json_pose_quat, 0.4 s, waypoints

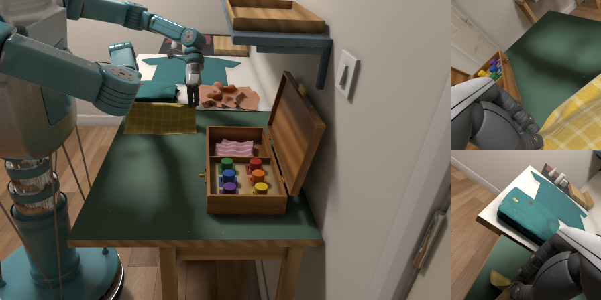R 292 190 95, -8 1 -100, 17 99 -1, 0, tips 14 34 124, 21 46 124, 7 46 124. L 506 180 95, 1 0 -100, -10 99 0, 0, tips 17 -34 124, 21 -49 125, 4 -43 124. Base. Camera 532 -979 583, 7 86 -50, 100 -6 5
{"right": {"position": [0.292, 0.190, 0.095], "rotation": [0.042, -0.086, -0.995, 0.001], "gripper": 0.000, "thumb": [0.014, 0.034, 0.124], "index": [0.021, 0.046, 0.124], "middle": [0.007, 0.046, 0.124]}, "left": {"position": [0.506, 0.180, 0.095], "rotation": [0.003, -0.051, 0.999, -0.002], "gripper": 0.000, "thumb": [0.017, -0.034, 0.124], "index": [0.021, -0.049, 0.125], "middle": [0.004, -0.043, 0.124]}, "base": [0.000, 0.000, 0.000]}

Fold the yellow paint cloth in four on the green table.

{"right": {"position": [0.293, 0.186, 0.138], "rotation": [0.078, -0.089, -0.993, -0.013], "thumb": [0.019, 0.062, 0.112], "index": [0.018, 0.028, 0.114], "middle": [0.005, 0.038, 0.120]}, "left": {"position": [0.505, 0.177, 0.137], "rotation": [0.002, -0.051, 0.999, 0.017], "thumb": [0.019, -0.062, 0.112], "index": [0.019, -0.031, 0.116], "middle": [0.005, -0.037, 0.120]}}
